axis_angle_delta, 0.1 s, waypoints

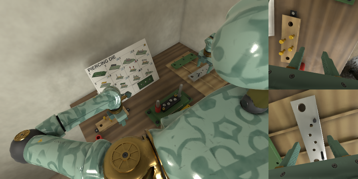R 514 -383 53, 0 1 -100, -98 -21 0, 72. L 336 247 119, 0 0 -100, -97 -26 0, 46. Base. Camera -12 215 779, 60 -12 -79, -33 -94 -12

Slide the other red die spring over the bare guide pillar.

right position: 0.1 0.0 0.1
left position: -0.5 5.3 -1.1; rotation: 0.28 0.90 0.33 0.3; gripper: 4.7
base: 0.0 0.0 0.0
